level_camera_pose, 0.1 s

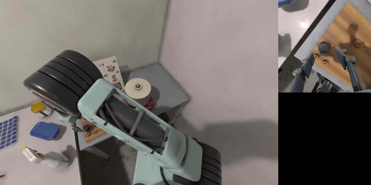R -351 677 249, 0 100 0, 16 0 99, 65. Base. Camera 769, 0 81 59, 100 0 0
R412669312500600500516500599065 B500500500

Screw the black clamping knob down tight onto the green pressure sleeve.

R411673312500600500517500599065
